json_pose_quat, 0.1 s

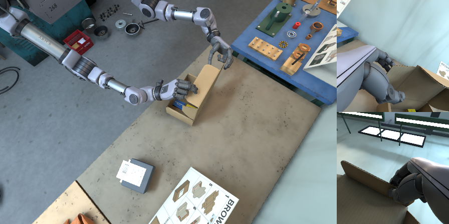R 750 6 230, 89 41 -19, 16 10 98, 0, tips 15 43 123, 21 56 124, 5 55 125, -12 42 56, -28 40 51. L 757 219 179, 27 -91 -33, -96 -25 -9, 60, tips 15 -9 124, 24 -85 125, 5 -85 125, -11 -40 66, -27 -38 59. Base. Camera 866 -289 802, -24 26 -93, 81 58 -5
{"right": {"position": [0.750, 0.006, 0.230], "rotation": [0.351, 0.405, 0.655, 0.532], "gripper": 0.000, "thumb": [0.015, 0.043, 0.123], "index": [0.021, 0.056, 0.124], "middle": [0.005, 0.055, 0.125], "ring": [-0.012, 0.042, 0.056], "little": [-0.028, 0.040, 0.051]}, "left": {"position": [0.757, 0.219, 0.179], "rotation": [0.327, 0.629, -0.517, 0.480], "gripper": 0.060, "thumb": [0.015, -0.009, 0.124], "index": [0.024, -0.085, 0.125], "middle": [0.005, -0.085, 0.125], "ring": [-0.011, -0.040, 0.066], "little": [-0.027, -0.038, 0.059]}, "base": [0.000, 0.000, 0.000]}

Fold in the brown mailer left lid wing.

{"right": {"position": [0.750, 0.006, 0.229], "rotation": [0.350, 0.406, 0.656, 0.531], "thumb": [0.021, 0.075, 0.105], "index": [0.019, 0.038, 0.116], "middle": [0.005, 0.036, 0.114], "ring": [-0.012, 0.043, 0.055], "little": [-0.028, 0.041, 0.050]}, "left": {"position": [0.742, 0.214, 0.179], "index": [0.024, -0.084, 0.125], "ring": [-0.012, -0.041, 0.065]}}
